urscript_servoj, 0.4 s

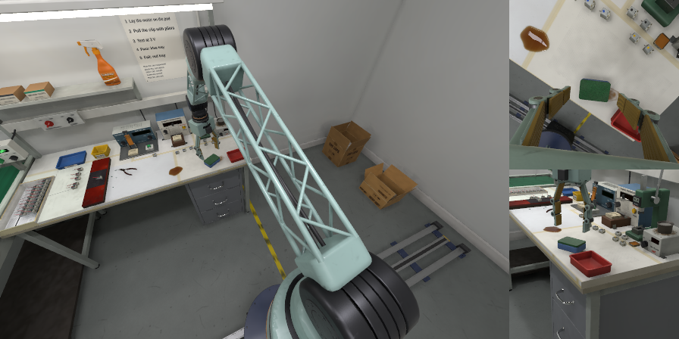R joints -6 64 71 -1 46 -22, 987 102 99, -1 -1 -100, 48 -88 0, 120. Torso joints 228. Camera 53 179 896, 62 -26 -74, -39 -92 0
servoj([-0.1098, 1.1184, 1.2406, -0.0144, 0.7979, -0.3776])
rq_move(81)
set_torso([0.228])

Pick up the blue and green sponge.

servoj([-0.1086, 1.1371, 1.2454, -0.0003, 0.7582, -0.3995])
